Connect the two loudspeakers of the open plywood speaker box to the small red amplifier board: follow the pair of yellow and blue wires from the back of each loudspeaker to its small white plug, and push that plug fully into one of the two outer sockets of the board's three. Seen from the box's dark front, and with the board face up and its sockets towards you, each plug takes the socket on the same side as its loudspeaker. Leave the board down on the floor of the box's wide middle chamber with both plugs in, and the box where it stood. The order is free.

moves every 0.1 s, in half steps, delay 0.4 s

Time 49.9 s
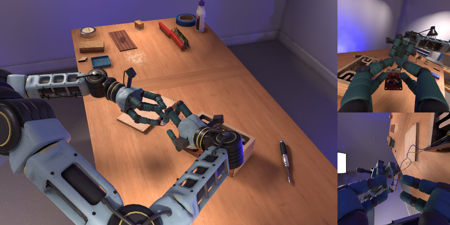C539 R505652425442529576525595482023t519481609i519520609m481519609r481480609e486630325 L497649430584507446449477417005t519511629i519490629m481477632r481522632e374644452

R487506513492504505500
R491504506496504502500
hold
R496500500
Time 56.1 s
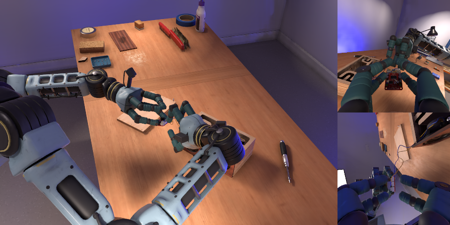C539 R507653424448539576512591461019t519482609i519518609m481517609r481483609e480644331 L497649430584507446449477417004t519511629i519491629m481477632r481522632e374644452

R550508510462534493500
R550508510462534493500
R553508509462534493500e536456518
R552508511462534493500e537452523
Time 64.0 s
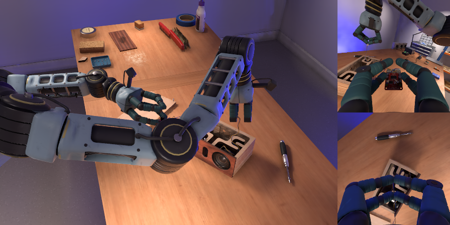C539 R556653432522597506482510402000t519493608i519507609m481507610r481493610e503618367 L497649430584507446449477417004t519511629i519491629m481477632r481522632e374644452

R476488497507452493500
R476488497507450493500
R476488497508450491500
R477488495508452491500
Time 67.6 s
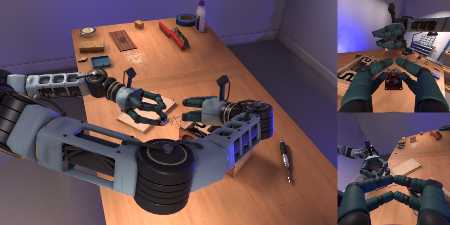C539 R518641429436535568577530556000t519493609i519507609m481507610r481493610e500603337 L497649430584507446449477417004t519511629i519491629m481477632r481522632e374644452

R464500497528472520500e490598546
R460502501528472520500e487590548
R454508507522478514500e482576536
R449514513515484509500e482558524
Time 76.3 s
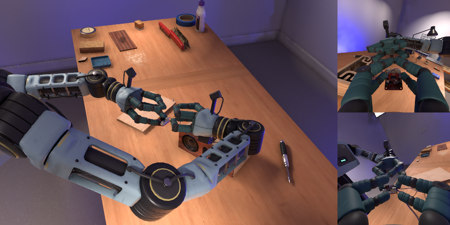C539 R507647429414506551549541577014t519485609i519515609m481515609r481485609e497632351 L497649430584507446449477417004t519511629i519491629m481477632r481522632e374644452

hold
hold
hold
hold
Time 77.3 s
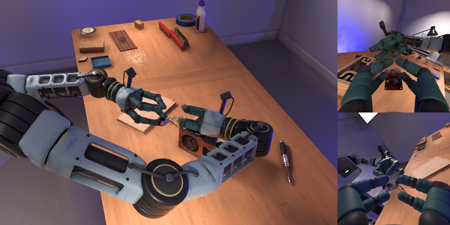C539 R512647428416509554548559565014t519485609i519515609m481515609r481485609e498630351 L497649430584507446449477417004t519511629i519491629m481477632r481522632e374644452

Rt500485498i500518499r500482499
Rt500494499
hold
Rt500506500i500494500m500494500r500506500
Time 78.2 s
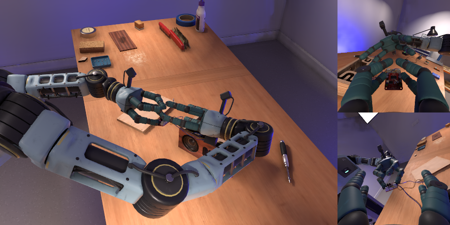C539 R512647428416509554548559565112t519435631i519564631m481564631r481435631e498630351 L497649430584507446449477417004t519511629i519491629m481477632r481522632e374644452

R497504498470508514500t500511500i500489500m500489500r500511500
R495504497470508514500t500511500i500489500m500489500r500511500
R497504498470508514500t500511500i500489500m500489500r500511500
R497504498470508514500t500512500i500489500m500489500r500511500
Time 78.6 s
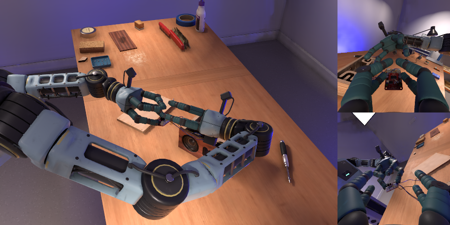C539 R512647428417510555547566559082t519451631i519550632m481549631r481450631e498629349 L497649430584507446449477417004t519511629i519491629m481477632r481522632e374644452

R497504498470508514500t500512500i500488500m500488500r500512500
R497504498470508514500t500512500i500488500m500488500r500512500
R497504498470508514500t500506500i500492500m500493500r500511500
R497504498470510514500t500504499i500493499m500494499r500506499
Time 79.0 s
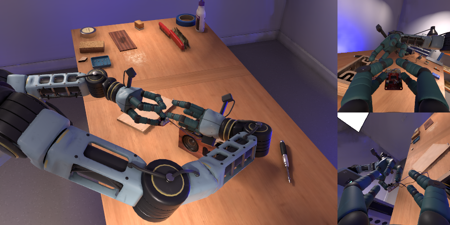C539 R512648428419513557544578544056t519465631i519537632m481536631r481463632e498627347 L497649430584507446449477417004t519511629i519491629m481477632r481522632e374644452

R497504498470508514500t500503499m500496499r500503499
R497504498468508513500t500506498i500491497m500491497r500507497
R497504498468508513500t500502500i500496499m500497499r500504499
R497504498469508512500t500504499i500492498m500492498r500509498
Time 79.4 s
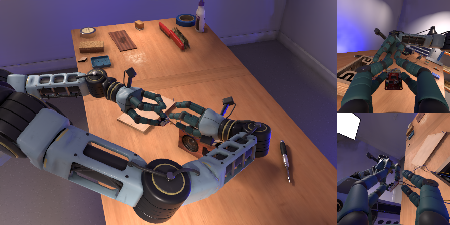C539 R512649428420516558538588528029t519479631i519524632m481524632r481476632e499625346 L497649430584507446449477417004t519511629i519491629m481477632r481522632e374644452

R497504498470508514500t500497501i500503501m500502501r500498501
R497504498470508514500
R497504498470508514500m500504502
R497504498470508514500i500502501
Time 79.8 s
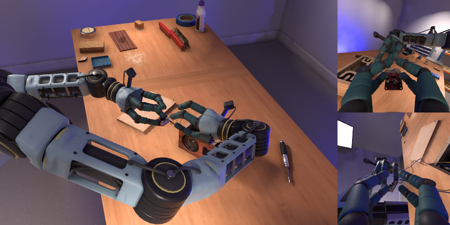C539 R512650428421520558532594510017t519483630i519517630m481517630r481482630e499623345 L497649430584507446449477417004t519511629i519491629m481477632r481522632e374644452

R497504498470508514500
R497504498471508513500
R496504500471508513500
R491504504477508511500
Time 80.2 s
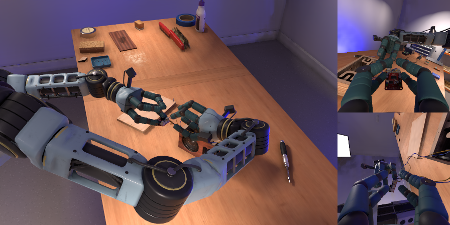C539 R512651427422524558524597492022t519481631i519519631m481518631r481482630e500621344 L497649430584507446449477417004t519511629i519491629m481477632r481522632e374644452

R484506507483506508500
R478506512
R475506513
R477506514498500499500
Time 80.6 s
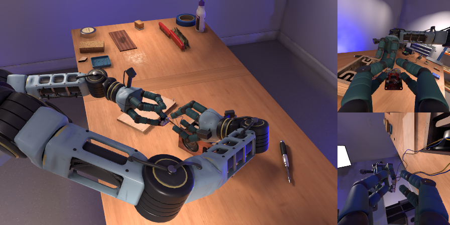C539 R512652427423528557516595474023t519481631i519520631m481519631r481481631e500620344 L497649430584507446449477417004t519511629i519491629m481477632r481522632e374644452

R479504511
hold
R492500502500500500500
hold
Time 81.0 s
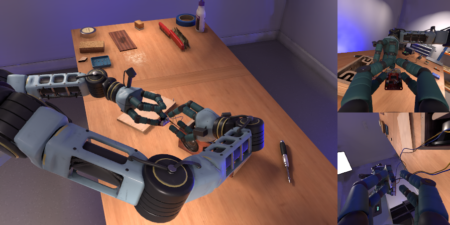C539 R509654429423529557511594467023t519481631i519520631m481519631r481481631e500620344 L497649430584507446449477417004t519511629i519491629m481477632r481522632e374644452

hold
Rt500505500i500495500m500494500r500504501
hold
Rt500505500i500495500m500494500r500504500
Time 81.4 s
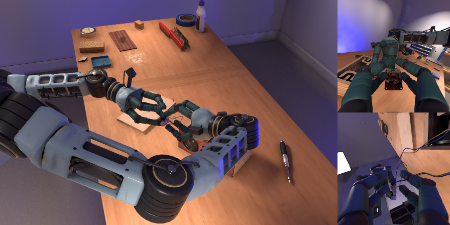C539 R507655431423530557511593466023t519481631i519520631m481519631r481481631e500620343 L497649430584507446449477417004t519511629i519491629m481477632r481522632e374644452

Rt500505500i500495500m500494500r500505500
Rt500505500i500495500m500494500r500506500
Rt500505500i500495500m500499500
Rt500505500i500495500r500501499
Rt500505500i500495500
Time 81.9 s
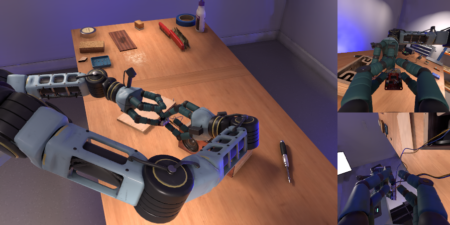C539 R507655431423530557511594466014t519485631i519515631m481514631r481484631e500620344 L497649430584507446449477417004t519511629i519491629m481477632r481522632e374644452

Rt500505500i500495500r500500499
Rt500505500i500495500
Rt500505500i500494500m500499499
Rt500505499i500493499
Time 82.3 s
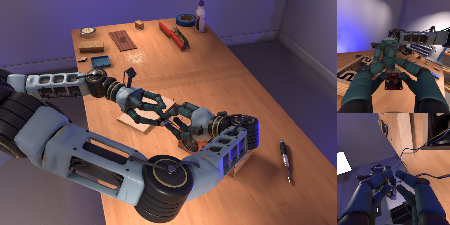C539 R507655431423530557511594466002t519491631i519510631m481514632r481486632e500620344 L497649430584507446449477417004t519511629i519491629m481477632r481522632e374644452

Rt500505498i500493497m500493498r500506499
Rt500509495i500486493m500486495r500513496
Rt500513493i500479489m500480492r500519492
Rt500515492i500477487m500478490r500521490
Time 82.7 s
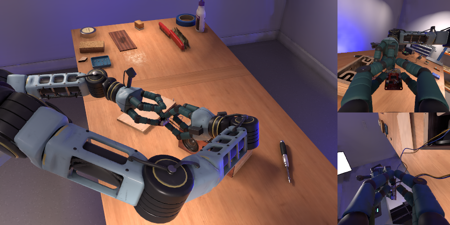C539 R507655431423530557511594466000t519495632i519508633m481514632r481485631e500620344 L497649430584507446449477417004t519511629i519491629m481477632r481522632e374644452

Rm500479490
Lt500502501i500497501m500511497r500488497
Lt500512502i500487502m500501499r500499499
Lt500522502i500475502m500489499r500511499
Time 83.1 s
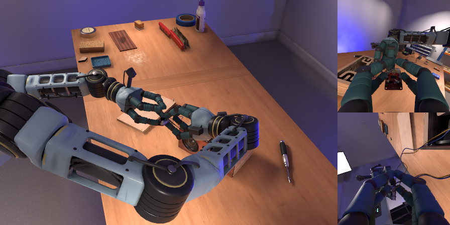C539 R507655431423530557511594466000t519496632i519507633m481511631r481487631e500620344 L497649430584507446449477417004t519511629i519491629m481477632r481522632e374644452

Lt500523501i500474501m500485499r500515499
Lm500486499r500515499
Li500491500m500492500r500508500
Lr500503500
hold
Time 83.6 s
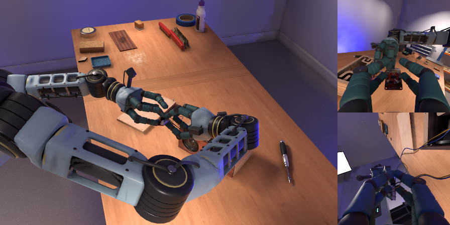C539 R507655431423530557511594466000t519496631i519507632m481510631r481487631e500620344 L497649430584507446449477417026t519523631i519480631m481475631r481525632e374644452

hold
hold
L494498501
L491498504
L484496507
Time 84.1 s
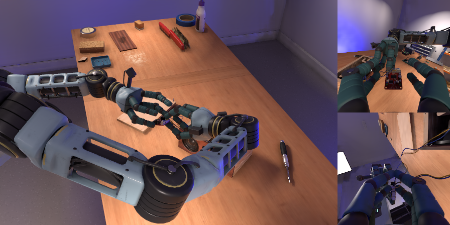C539 R507655431423530557511594466000t519496632i519507632m481510631r481487631e500620344 L497649430584507446449477417059t519538631i519463631m481462631r481538631e374644452

L478496510
L468496518
L456496525
L453494527
L454494525
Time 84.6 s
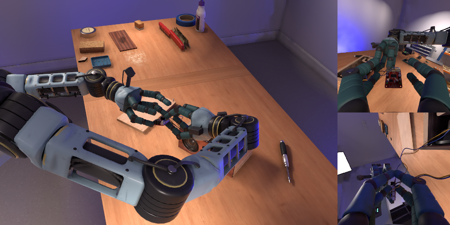C539 R507655431423530557511594466000t519496631i519507632m481510631r481487631e500620344 L496649430584507446449477417059t519538631i519463631m481462631r481538631e374644452

L465496518
hold
hold
L496498500
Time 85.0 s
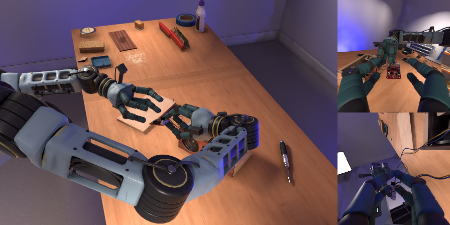C539 R507655431423530557511594466000t519496632i519507632m481510631r481487631e500620344 L490648434584507446449477417059t519538631i519463631m481462631r481538631e368646456

hold
hold
hold
R505496503497500493500 L487496502505496503500t500506500i500494500m500495500r500506500
R517492511495500485500 L475492503509494508500t500518500i500482500m500483500r500518500
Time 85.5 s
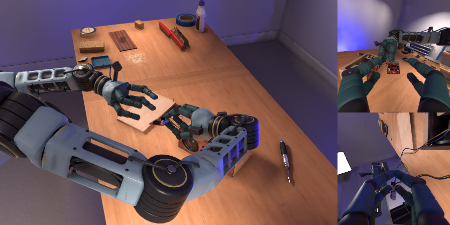C539 R507655431423530557511594466000t519496631i519507632m481510631r481487631e500620344 L487648436584507446449477417059t519538631i519463631m481462631r481538631e364647458

R534486521490500475500 L455488508517488515500t500525500i500472500m500473500r500527500
R546480528488500467500 L440486510523484519500
R557478533485502460500 L428484510528480522500t500512499e439396606
R561476535485502456500 L422482508527480524500e444384595
R563476535485502456500 L420480507527482524500i500499500e449408567
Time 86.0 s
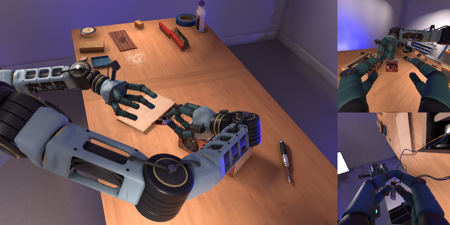C539 R509654432424534556516592465000t519496631i519507632m481510631r481487631e500620344 L485648437585511448451478415081t519550632i519452632m481452632r481548632e362647460

R562476533485502456500 L423480506527482524500e454444540
R561476535484502454500 L425482507529480525500
R561478535484502454500 L427480511529478525500
R561476538484502454500 L426482513531478526500
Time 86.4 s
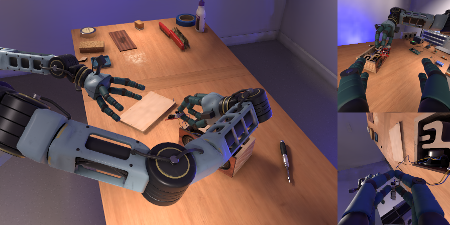C539 R519652437434554553535584458000t519496632i519507632m481510631r481487631e502620351 L474646439588529461464486408112t519566631i519434631m481434631r481566631e352633476

R559478537484502454500 L428482514531478526500
R559478537484502454500 L429482512531478526500
R559480534484500454500 L430484511529478525500
R555486532486500458500 L439486507525482520500
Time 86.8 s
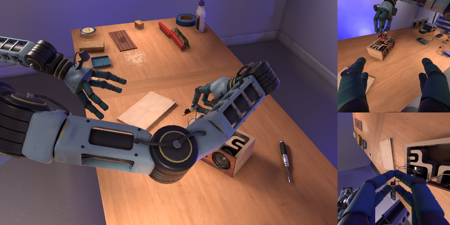C539 R530649443450572547553569451000t519496631i519507632m481510631r481487631e503618361 L462644441586546477476497403112t519566631i519434631m481434631r481566631e344626481

R549498531487500461500 L452488505520486517500
R534522521492502471500 L470494503
R519546512494502482500 L485496502507496507500
R508566503
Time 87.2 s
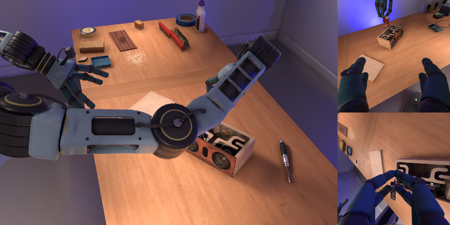C539 R540646449469586540568550446000t519496632i519507632m481510631r481487631e504613372 L450641443580560496487511401112t519566631i519434631m481434631r481566631e341621484

R500572500
R497564498499500497500
R496548500
R496528500
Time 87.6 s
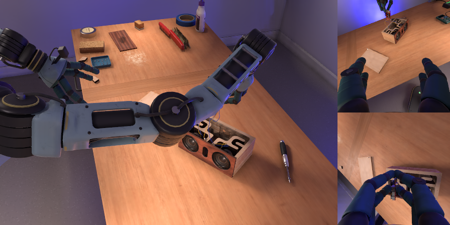C539 R547650452482592536574537443000t519496632i519507632m481510631r481487631e503611379 L446640444577564504491517402112t519566631i519434631m481434631r481566631e341617485

R497512498
hold
hold
hold
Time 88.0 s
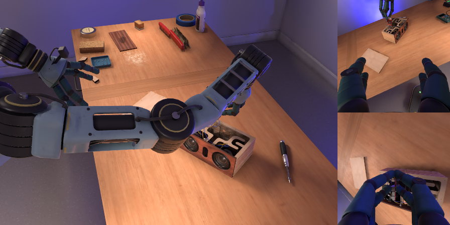C539 R547661452483592535574535443000t519496631i519507632m481510631r481487631e502615378 L446640444576565505491517402112t519566631i519434631m481434631r481566631e342617485

R496498500
hold
hold
hold
R496496500
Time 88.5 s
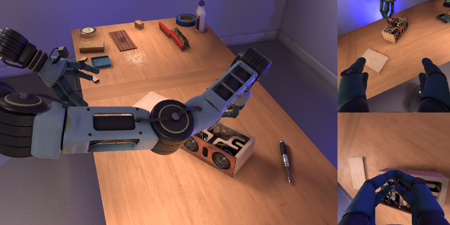C539 R547662452483592535574535443000t519496632i519507632m481510631r481487631e502616378 L446640444576565505491517402112t519566631i519434631m481434631r481566631e342617485

hold
hold
R496498500
hold
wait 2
